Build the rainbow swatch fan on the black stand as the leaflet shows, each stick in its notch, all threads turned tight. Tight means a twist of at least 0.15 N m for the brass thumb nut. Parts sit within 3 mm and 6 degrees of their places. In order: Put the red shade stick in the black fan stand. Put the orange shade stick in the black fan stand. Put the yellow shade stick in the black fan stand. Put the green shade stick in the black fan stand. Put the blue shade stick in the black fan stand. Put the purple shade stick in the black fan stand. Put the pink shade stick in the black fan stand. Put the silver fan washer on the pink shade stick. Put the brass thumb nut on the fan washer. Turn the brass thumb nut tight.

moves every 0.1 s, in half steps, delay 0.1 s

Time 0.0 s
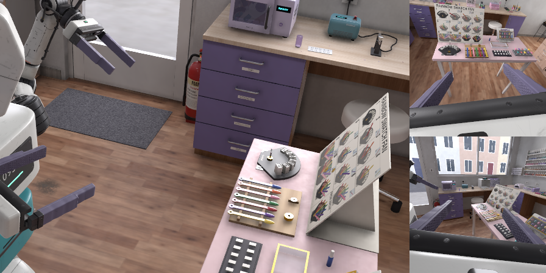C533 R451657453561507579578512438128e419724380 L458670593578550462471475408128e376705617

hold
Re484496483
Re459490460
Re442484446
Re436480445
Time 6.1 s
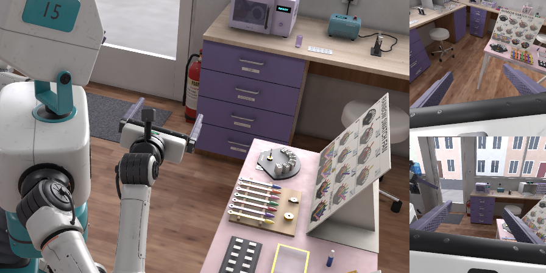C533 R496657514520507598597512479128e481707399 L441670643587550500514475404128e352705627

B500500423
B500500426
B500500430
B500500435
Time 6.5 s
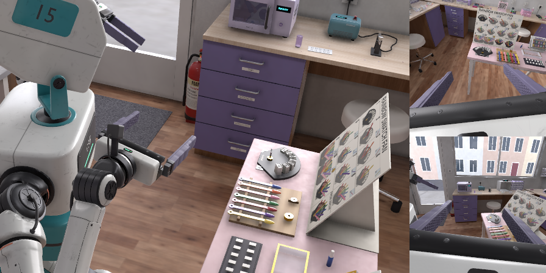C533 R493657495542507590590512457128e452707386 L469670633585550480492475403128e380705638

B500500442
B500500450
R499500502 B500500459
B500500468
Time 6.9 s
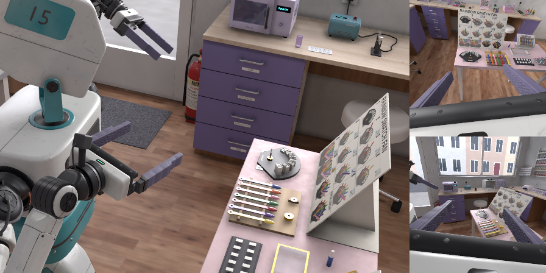C533 R489657481557507582581512443128e428707381 L488670621580550466476475406128e402705641

L499500502 B500500479
B500500490
R502500501 L496500503
hold
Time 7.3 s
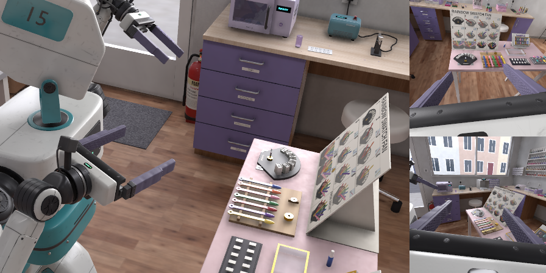C533 R487657478561507579578512439128e418707380 L494670617578550462471475408128e411705642

hold
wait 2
L503500499
L510502498501500503500
L521506497502498505500e520488510
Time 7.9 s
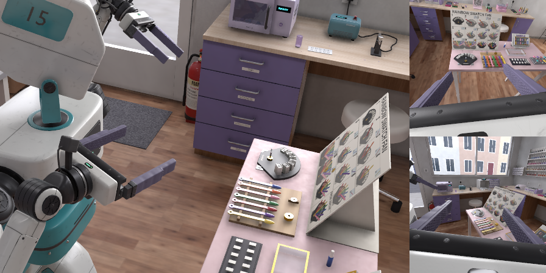C533 R487657478561507579578512439128e419707380 L493670618578550462471475407128e411705642

L537510496503498508500e529482514
L552512489506496512500e538474518
L562516486507496514500e552468521
L572522479508496515500e561466520
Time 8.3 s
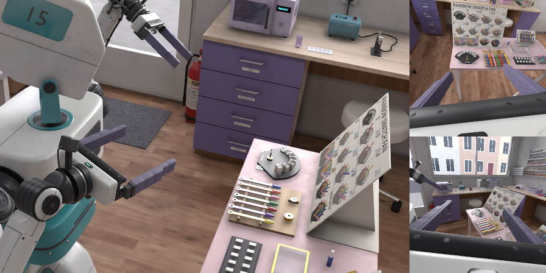C533 R487657478561507579578512439128e419707380 L503672616575557466475476406128e417701644

L582528473510494516500e571462518
L591534464512492517500e579460516
L596538453513494515500e586460510
L596544444514494513500e597464502
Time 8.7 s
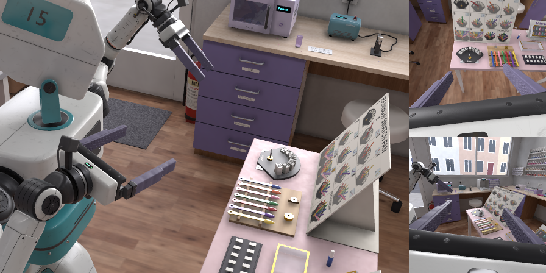C533 R487657478561507579578512439128e419707380 L521679609568568474482481404128e432693648

L594550434515496510500e603470494
L591554422514498507500
L584558412513498504500
L575560403514500502500
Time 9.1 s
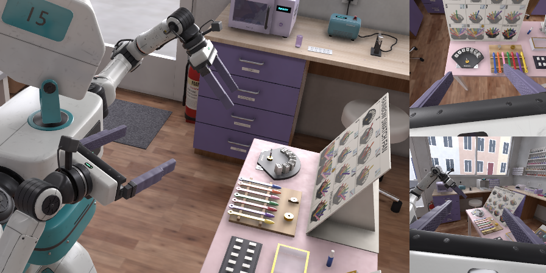C533 R487657478561507579578512439128e419707380 L541690593563576483485490402128e455686647

L564560398512502499500
L554560393508504497500
L541560391506506496500
L529556392504508495500
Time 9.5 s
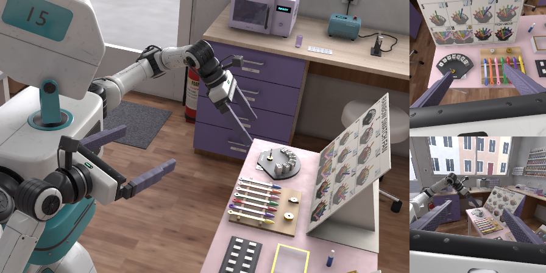C533 R487657478561507579578512439128e419707380 L554703571562577489484498401128e477685639

L517550400503508495500
L510544409500508496500
L505538420497508496500
L501530434497508496500
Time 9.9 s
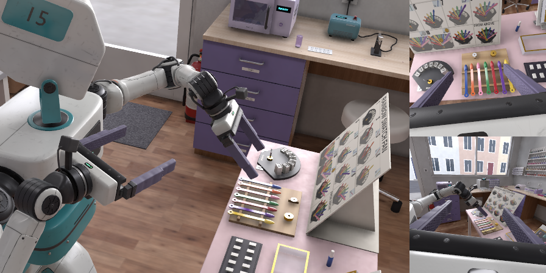C533 R487657478561507579578512439128e419707380 L558714550564576486478501402128e492688627

L497522450499506497500
L498514468499504497500
L498506486
L499502497
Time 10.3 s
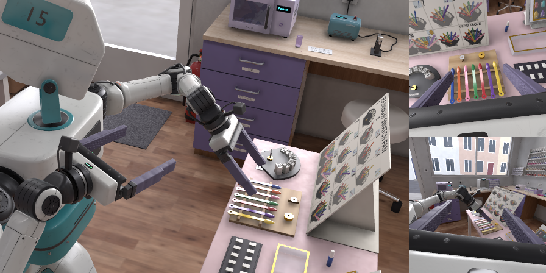C533 R487657478561507579578512439128e419707380 L558718540565574483475500403128e498690621

hold
L500500500
hold
L500506500500500500460
L501516498498500499460
L503534495499500497460
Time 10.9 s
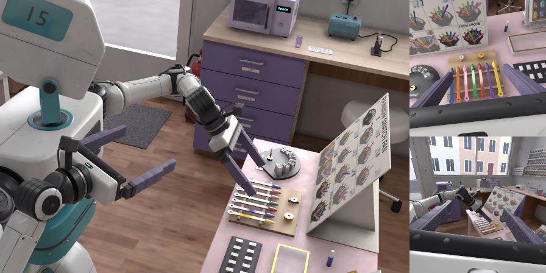C533 R487657478561507579578512439128e419707380 L558719540565574483475500403128e498691621

L505552494499500497500
L505558494499498497460
L504552497499498497460
L499538497499500497460
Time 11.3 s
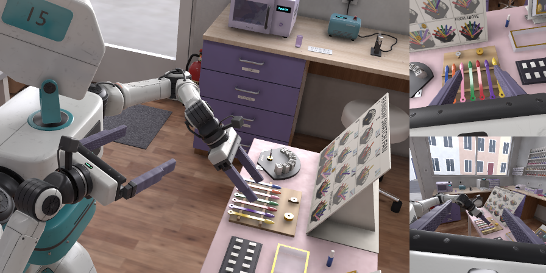C533 R487657478561507579578512439128e419707380 L559729539566573483475500403073e497695622

L500524500500500500464e496504503
L500512500e498498504
hold
hold
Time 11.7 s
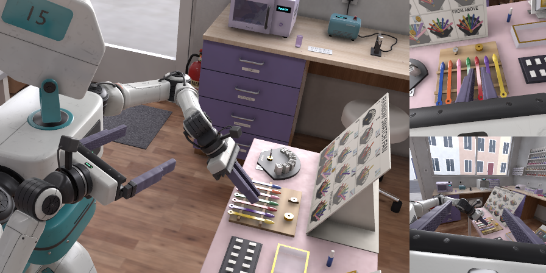C533 R487657478561507579578512439128e419707380 L559735539567572483476500403016e496697622

L501498498
hold
L500504500
L500512500499500497500
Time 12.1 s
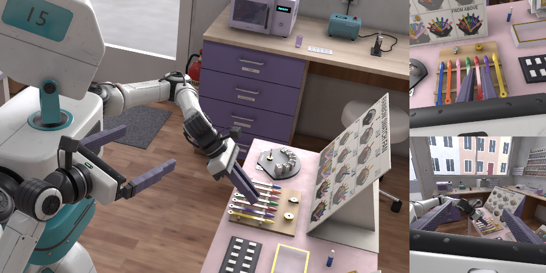C533 R487657478561507579578512439128e419707380 L559735538567572483476500403016e497697622

L501518498
L501516498
L500510500
hold
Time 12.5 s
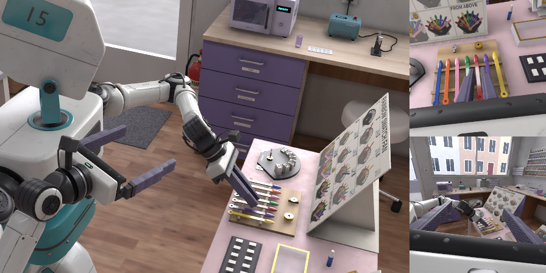C533 R487657478561507579578512439128e419707380 L559738538568572483476500403016e496698623

hold
L500500500500500500484
hold
hold
hold
